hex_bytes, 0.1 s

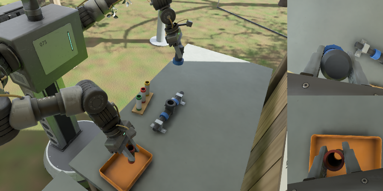R -29 639 366, 46 87 -18, -37 0 -93, 27. L 202 533 888, 42 90 -14, -31 0 -95, 40. Base. Camera 1602, 1 69 73, 100 -1 0

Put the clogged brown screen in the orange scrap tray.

7B480788F800800800CA6800800800800800800BA8800800800
